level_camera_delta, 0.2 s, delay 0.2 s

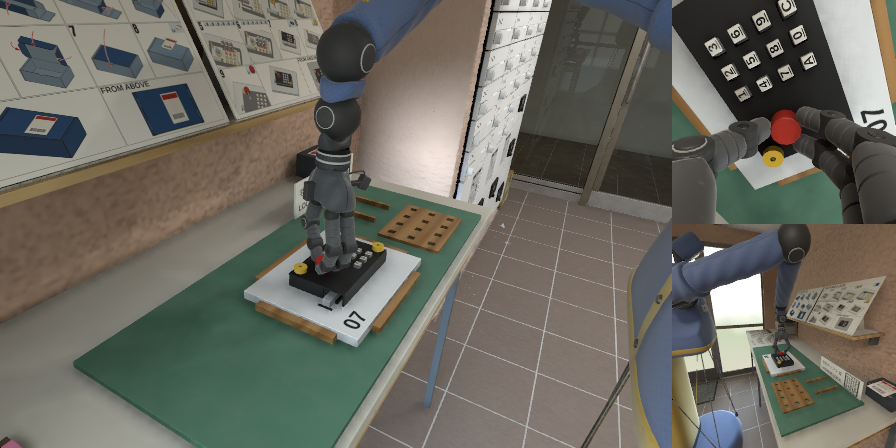R 1 438 702, -4 100 -6, 51 -3 -86, 22, tips 0 -24 176, 15 21 178, -15 20 178. Base. Camera 522, 3 46 89, 100 -6 0

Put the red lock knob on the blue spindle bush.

R500500500500500500507t500496500i500504500m500504500
